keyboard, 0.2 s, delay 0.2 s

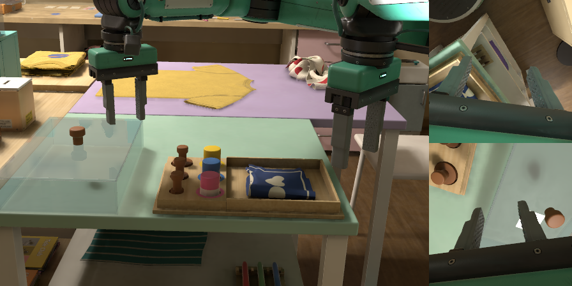R -153 306 950, 1 100 0, -87 1 -49, 46. L 196 265 691, 0 100 0, -67 0 -74, 74. Base. Camera 424, 1 35 94, 100 -2 0

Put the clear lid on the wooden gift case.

R> a28
